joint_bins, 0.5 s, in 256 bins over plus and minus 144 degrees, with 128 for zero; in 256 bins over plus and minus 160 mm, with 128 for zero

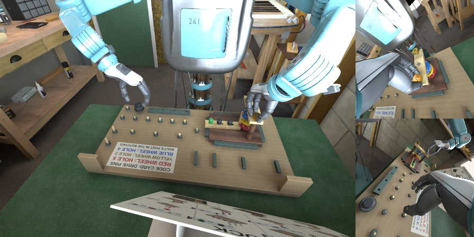R joints 71 62 -79 104 103 -55 -48, 436 -223 939, 0 0 -100, 18 98 0, 52, tips 15 13 124, 24 80 125, 7 80 125. L joints 91 21 -105 55 126 -97 -128, 484 177 945, 0 0 -100, 93 38 0, 16, tips 14 -31 124, 23 -63 125, 6 -60 124. Torso joints 344. Base. Camera 925 5 1306, -74 -12 -66, -14 99 -3

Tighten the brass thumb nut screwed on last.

128 128 128 128 128 128 128 139 128 128 128 128 128 128 128 128 128 128 125 128 126 126 124 122 3 128 128 128 128 128 128 129 127 129 128 128 128 128
